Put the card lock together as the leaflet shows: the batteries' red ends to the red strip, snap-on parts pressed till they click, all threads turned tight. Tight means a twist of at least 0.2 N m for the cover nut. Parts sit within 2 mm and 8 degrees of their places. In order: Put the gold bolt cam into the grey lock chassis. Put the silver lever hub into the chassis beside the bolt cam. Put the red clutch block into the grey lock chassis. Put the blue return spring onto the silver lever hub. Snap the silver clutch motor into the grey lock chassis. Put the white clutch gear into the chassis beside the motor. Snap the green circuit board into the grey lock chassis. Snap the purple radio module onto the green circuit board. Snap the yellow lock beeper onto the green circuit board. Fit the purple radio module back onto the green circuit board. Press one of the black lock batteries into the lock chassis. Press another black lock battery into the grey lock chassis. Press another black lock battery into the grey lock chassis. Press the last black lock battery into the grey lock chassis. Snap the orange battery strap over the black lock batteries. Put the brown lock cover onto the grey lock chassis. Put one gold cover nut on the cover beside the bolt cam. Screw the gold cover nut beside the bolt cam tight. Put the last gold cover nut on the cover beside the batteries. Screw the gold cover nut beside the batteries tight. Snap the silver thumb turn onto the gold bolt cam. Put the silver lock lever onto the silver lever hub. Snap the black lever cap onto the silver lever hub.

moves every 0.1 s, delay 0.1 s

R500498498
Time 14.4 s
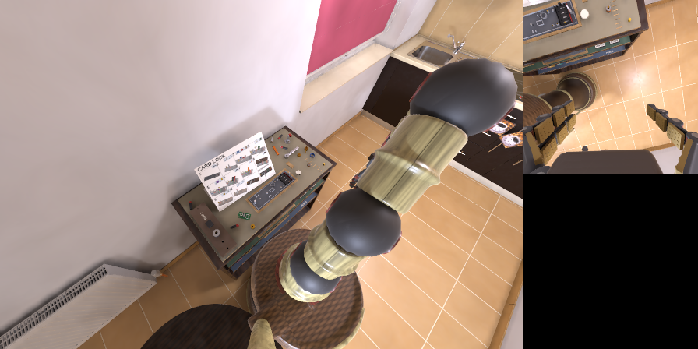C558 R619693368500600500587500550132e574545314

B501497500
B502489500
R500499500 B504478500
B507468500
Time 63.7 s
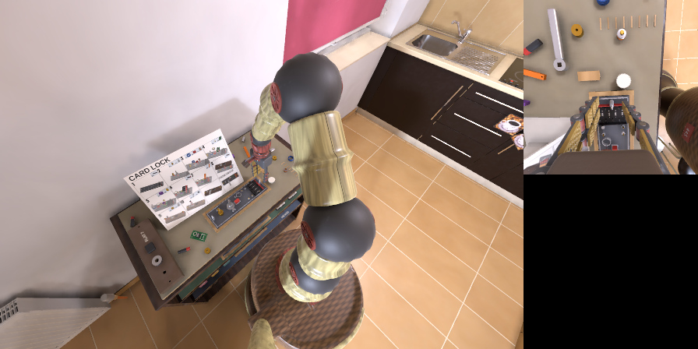C558 R503702382499600499567500426047e522548324

R544499540
R543499539
R543500539
R543500539501499499500
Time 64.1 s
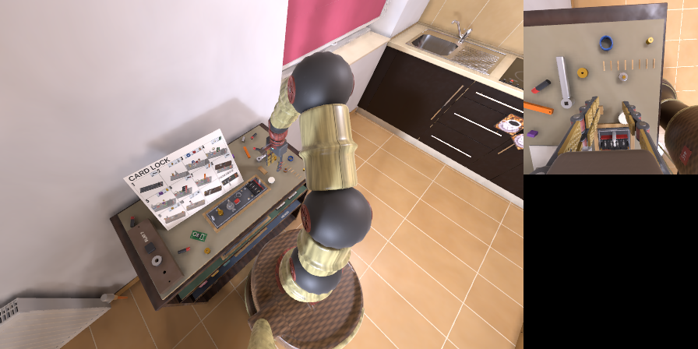C558 R520702399499600499567500426047e530552333

R542502539
R538507535
R532513530
R521517518
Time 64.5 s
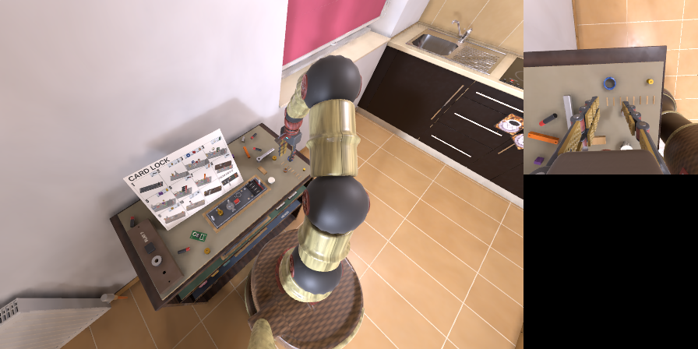C558 R534703413499600499568500426047e538558342

R510515509
R502509502
R500502499
hold
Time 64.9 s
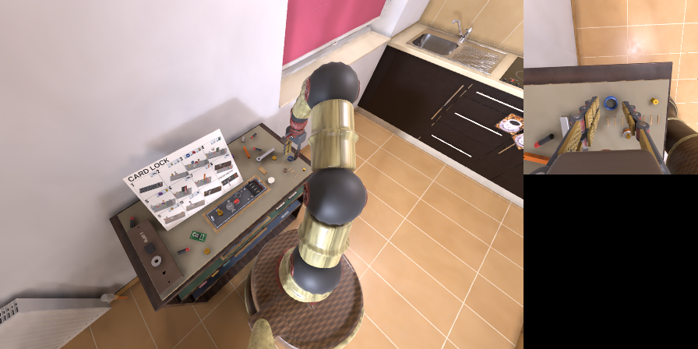C558 R542710420499600499568500426047e540564347

hold
hold
hold
hold
R498498498
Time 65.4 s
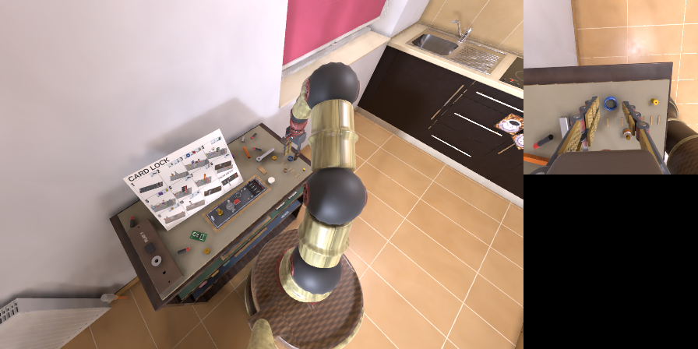C558 R542710420500600500568500426047e540564348

hold
R498498498
hold
hold
hold
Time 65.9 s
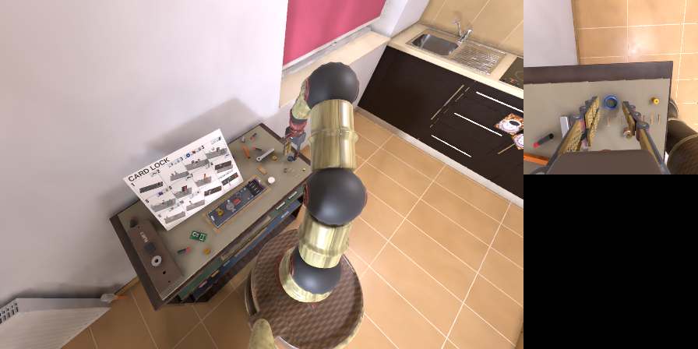C558 R541710420500600500568500426047e540564348

R500503499
R500508499
R500511499
R500510499
R500507498
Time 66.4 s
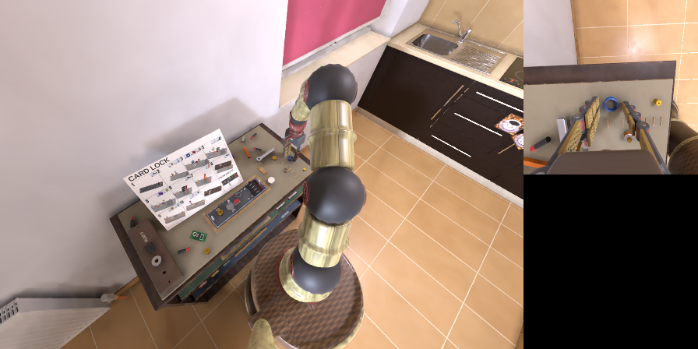C558 R541713420500600500568500426047e540566349

R500505498
hold
hold
hold
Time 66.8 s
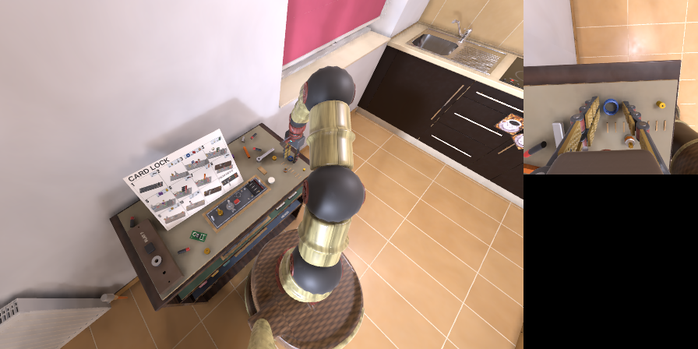C558 R541716420500600500568500426047e540567350

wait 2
R500499499500500500474
hold
Re500497508
hold
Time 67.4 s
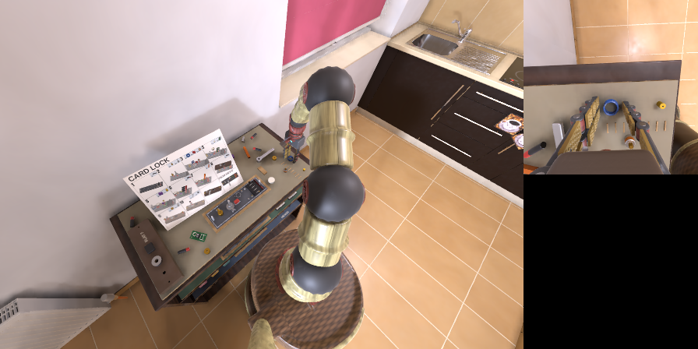C558 R541716420500600500568500426046e540568351

hold
hold
hold
hold
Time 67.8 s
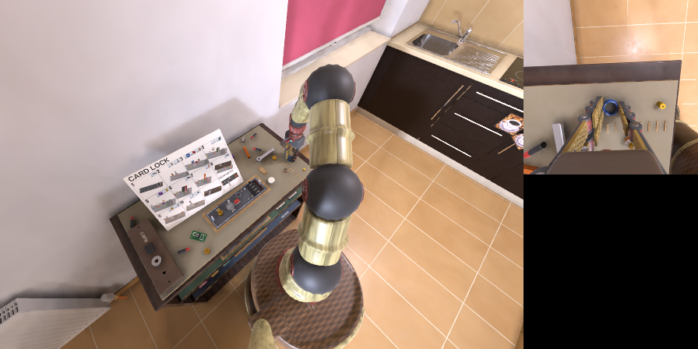C558 R541716420500600500568500426031e540567351

hold
hold
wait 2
R498486497
R495475494
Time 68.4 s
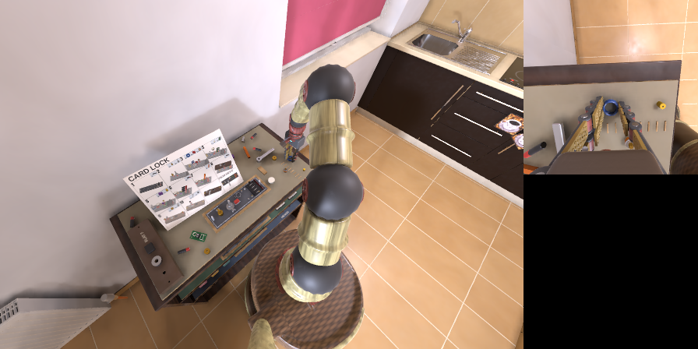C558 R541716420500600500568500426030e540567351

R484468484
R472471472
R462477465
R459484462
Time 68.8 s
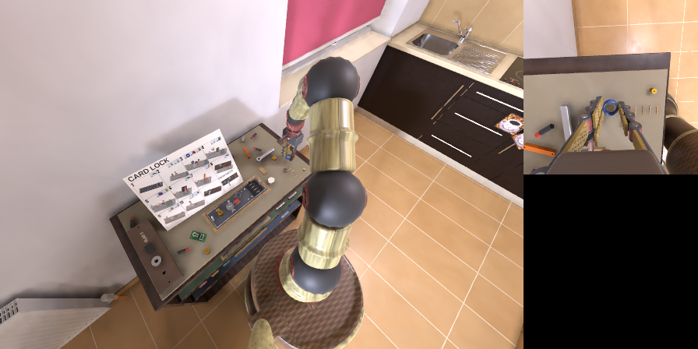C558 R535706414500600501568501426030e537558343

R458491460
R459492460
R458492460
R458492460
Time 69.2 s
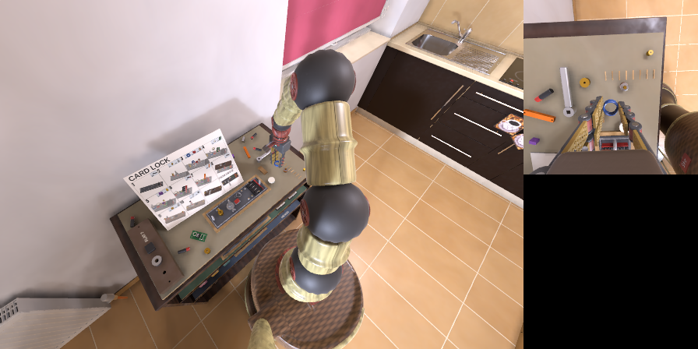C558 R520702399500600500568500426030e529551333

R458492459
R458492459
R458492460
R458492460
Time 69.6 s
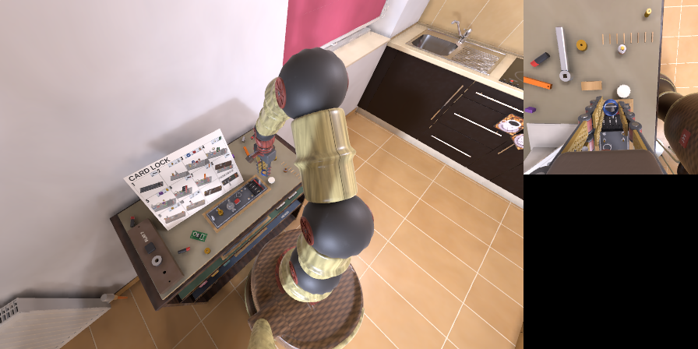C558 R503699383500600501568500426030e522545322

R458492460
R458492460
R459492460
R459493461
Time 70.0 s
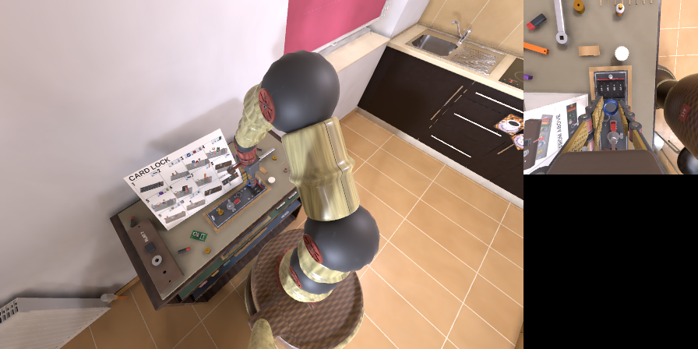C558 R488696369501600501568500426030e516542312

R459495460
R460500462
R471514472
R483527484
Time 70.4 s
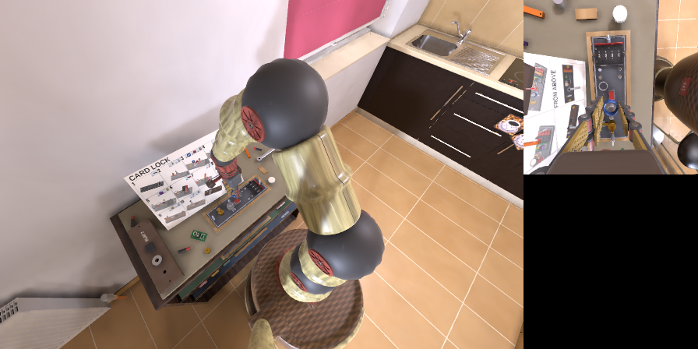C558 R470694352501600501568500426030e510540305

R494529494
R499521499
R501510499
R502503499
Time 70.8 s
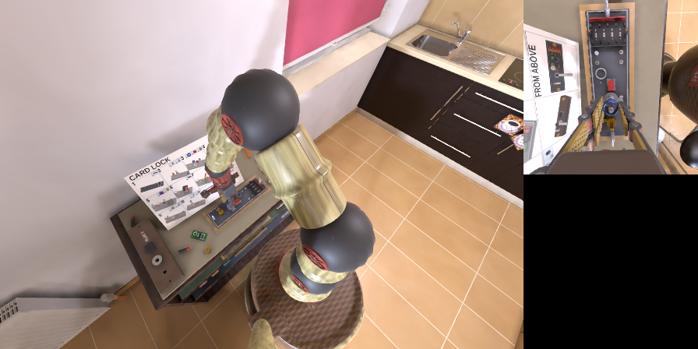C558 R466705347500600500568499426030e503545308

R502500499
hold
hold
hold
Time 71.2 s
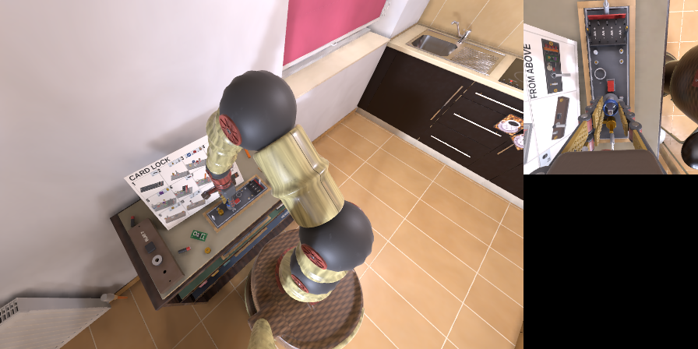C558 R465706347500600500568500426030e502546309

hold
R501498499
hold
R502498499
R503498500
hold
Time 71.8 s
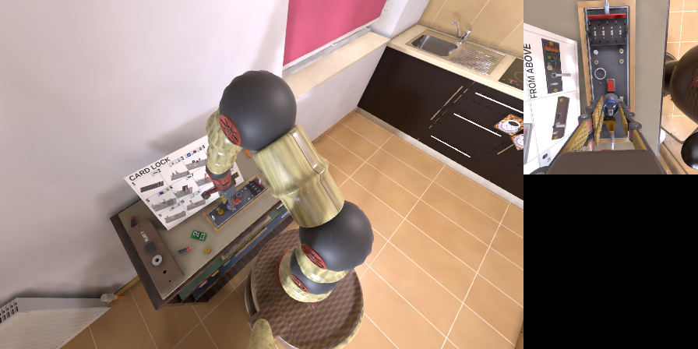C558 R466706347500600500568500426030e503546309

hold
hold
R501500499
R501502499
R501504500
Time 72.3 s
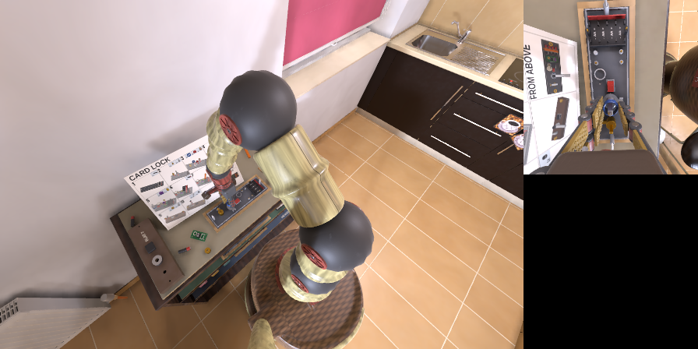C558 R466706347500600500568500426030e503546309

R501505500
R501506500
R501505499
R501502499
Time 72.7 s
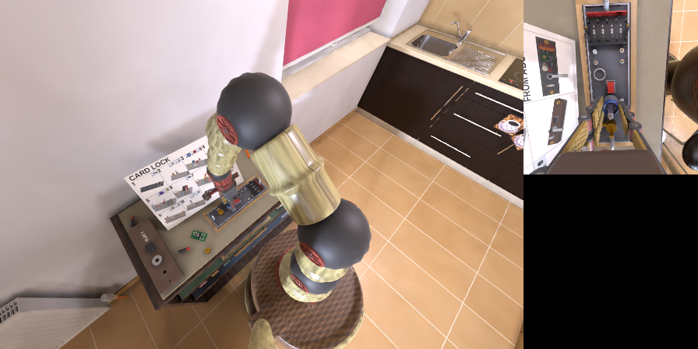C558 R466709347500600500568500426030e501548311

hold
hold
hold
R502503500
R502507500
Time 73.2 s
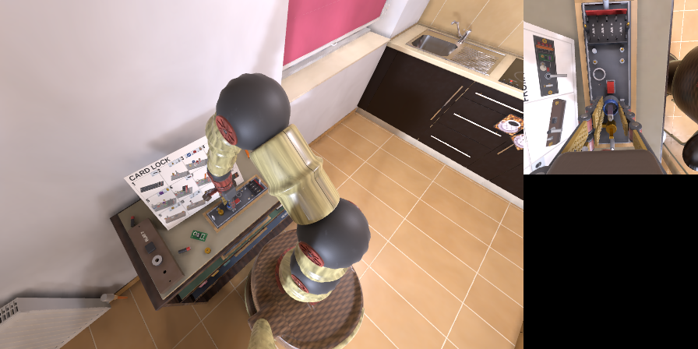C558 R466710347500600500568500426030e501548311

R502508500
R501505500
hold
hold
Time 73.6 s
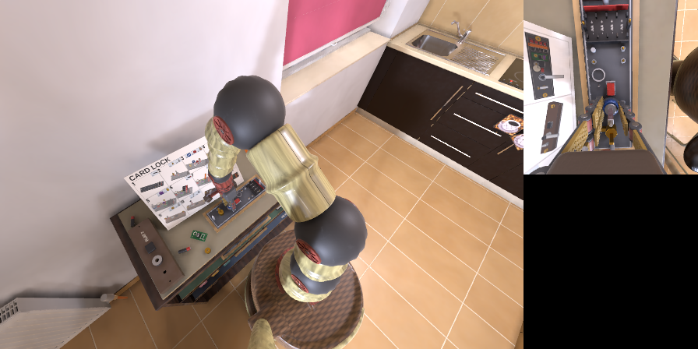C558 R466713347500600500568500426030e499550313

R501500500500500500510
R501500500500500500506
hold
hold
hold
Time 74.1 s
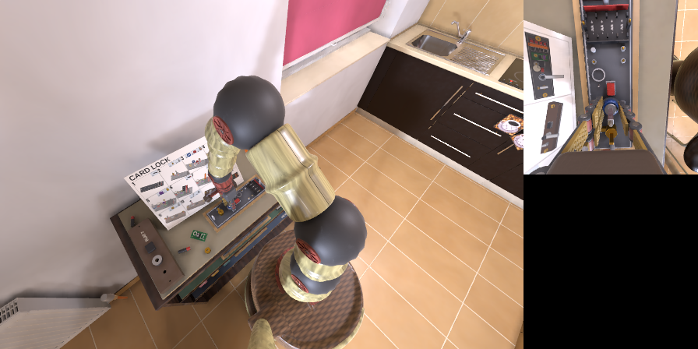C558 R466713348500600500568500426031e499550313

hold
R502498499
R503488499
R505477502
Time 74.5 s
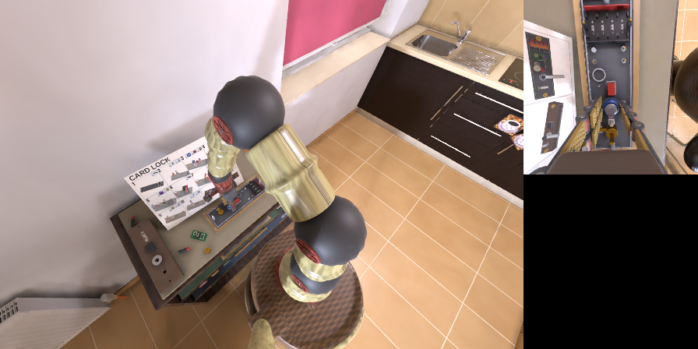C558 R466713348500600500568500426036e499550313

R515467511
R528468519
R539476528
R544488532
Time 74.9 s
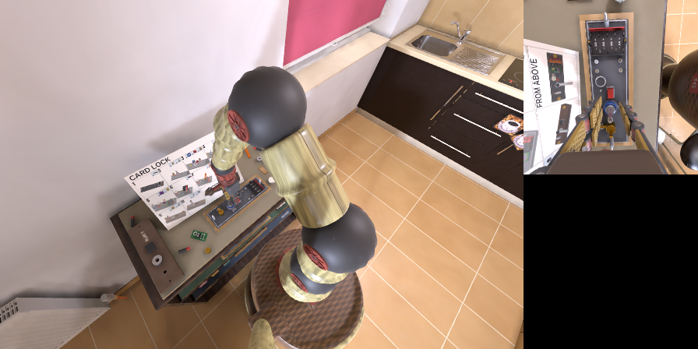C558 R471702352500600500568500426036e508544309

R546496534
R546499534
R546499533
R547499533
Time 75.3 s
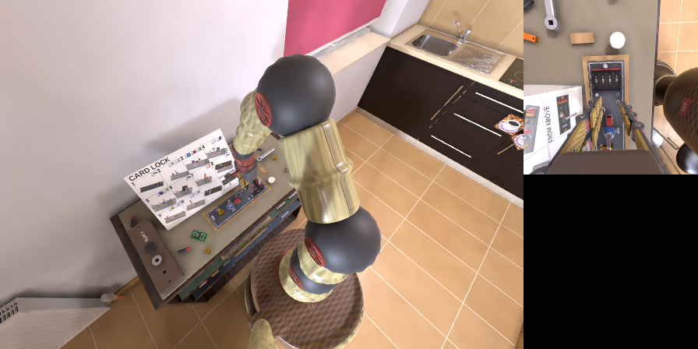C558 R488699365499600499568500426036e516543314

R547499533
R547499534
R546499534
R546500534
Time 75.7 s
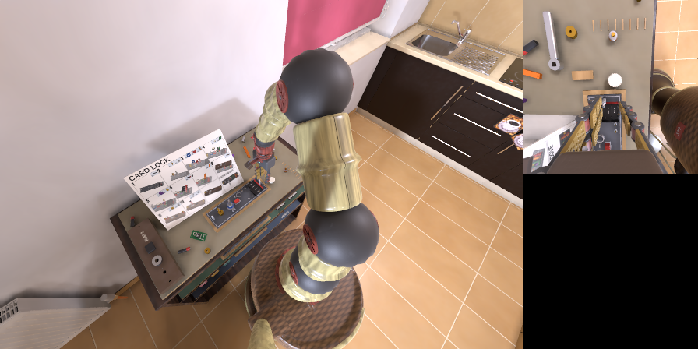C558 R506699378499600499568500426036e524545320

R546501533
R545502533
R541508530
R534513525
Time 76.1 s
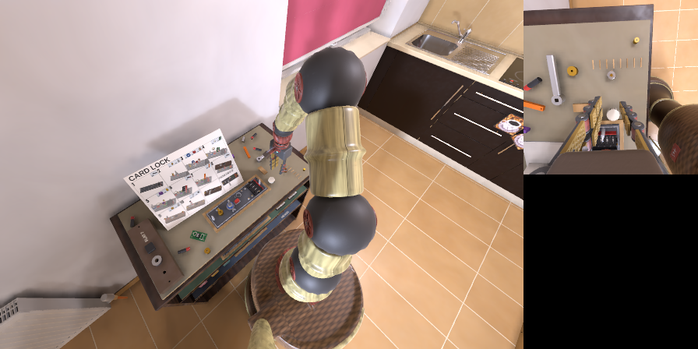C558 R524700392499600499567500426036e532548328

R522517516
R511515508
R503510501
hold
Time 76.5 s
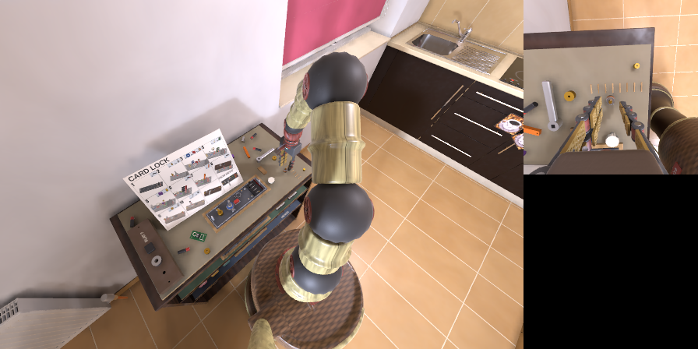C558 R533706399499600499568500426036e536554336

hold
hold
hold
hold
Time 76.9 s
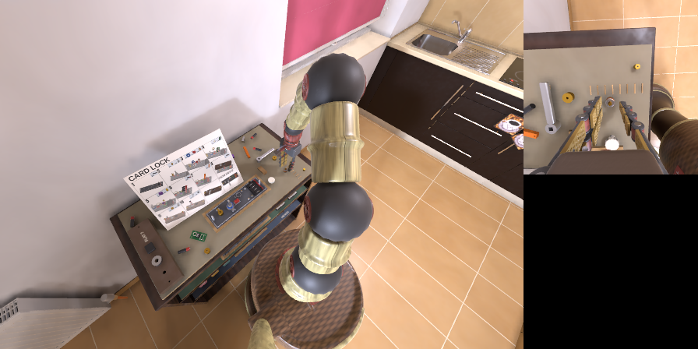C558 R534707400500600500568500426036e536554337

hold
R499499499
hold
hold
R499498499
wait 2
R500503498
R499508498
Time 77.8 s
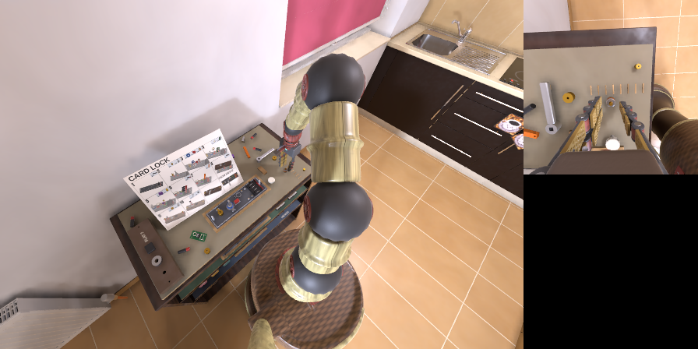C558 R533708400500600500568500426036e536554337

R499513498
R499513499
R500510499
R500506499
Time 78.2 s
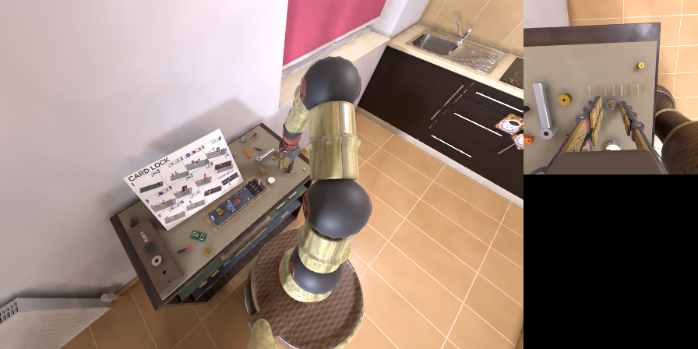C558 R533713400500600500568500426036e536557339

hold
hold
R500498498
hold
